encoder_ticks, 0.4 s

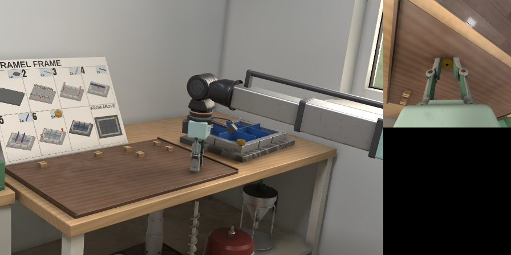R joints -14 94 167 167 0 -95 -17, 814 195 30, -2 -1 -100, -53 85 0, 27. Torso joints 578. Base. Camera -150 1242 521, 67 -70 -26, -70 -70 9
1885,3112,167,167,2047,972,1851,27,578,0,0,2048

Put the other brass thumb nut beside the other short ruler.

1884,3127,167,168,2047,958,1851,0,578,0,0,2048
